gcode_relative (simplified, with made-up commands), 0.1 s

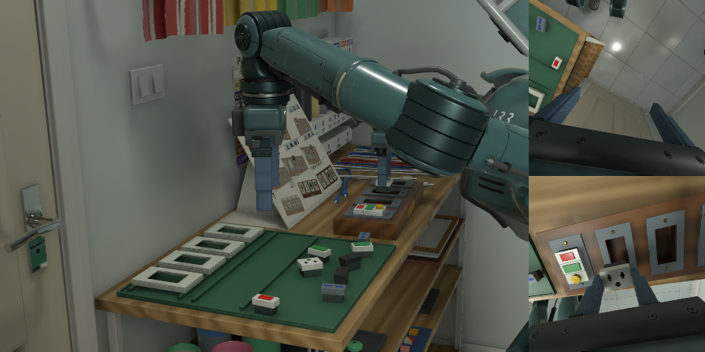R 250 -569 929, 1 1 -100, -26 -97 -1, 43. L 462 207 1123, 0 0 -100, 0 100 0, 110. Base. Camera 373 1166 1396, 9 -96 -26, -100 -9 -3

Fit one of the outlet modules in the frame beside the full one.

T1 G91 G1 X-0.5 Y-1.3 Z-7.7 A0.0 B0.0 C0.0 S33.0
